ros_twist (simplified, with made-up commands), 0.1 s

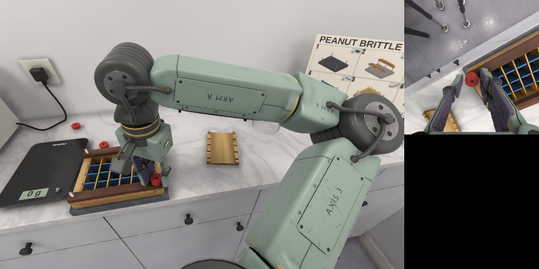R 472 153 86, 0 0 -100, 18 98 0, 35. Base. Head 9 43. Camera 238 12 449, 73 11 -68, 15 -99 0

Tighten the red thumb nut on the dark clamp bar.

twist: {linear: {x: 0.000, y: 0.000, z: 0.000}, angular: {x: 0.00, y: 0.00, z: 2.13}}
gripper: {position: 0.035}
cmd_vel: {linear: {x: 0.000, y: 0.000}, angular: {z: 0.00}}
head: {pan: 0.00, tilt: 0.00}
